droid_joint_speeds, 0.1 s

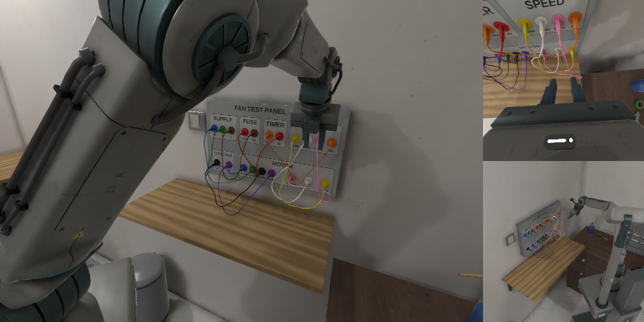R joints 36 34 68 84 -28 52 -7, 659 135 328, 40 32 -86, 61 -79 -1, 27. Torso joints 554. Base. Camera 212 -313 487, 42 84 -34, 90 -44 2

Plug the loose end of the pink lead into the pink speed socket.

[1.29, -0.44, 0.72, 0.80, 0.53, -0.22, -0.43, 0.45, 0.000, 0.000, 0.000, 0.00]
